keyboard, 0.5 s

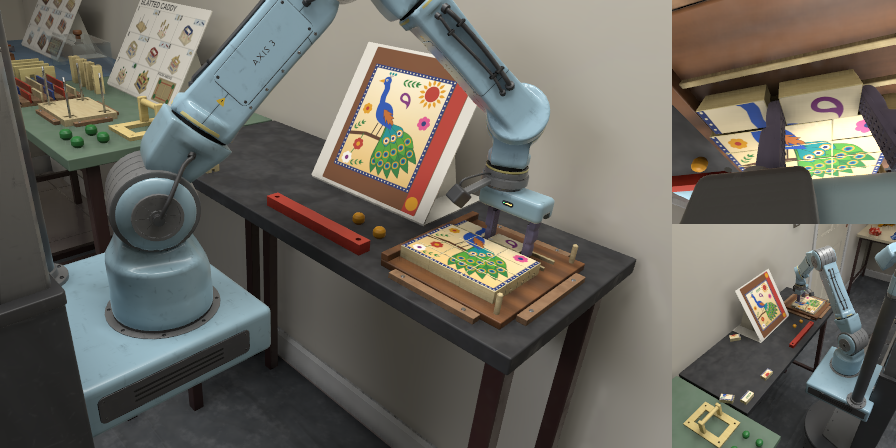R 271 406 801, -1 100 0, 68 1 -73, 55. Base. Camera 443, 2 45 90, 100 -4 0

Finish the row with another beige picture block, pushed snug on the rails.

> a4 f1 w4 z15
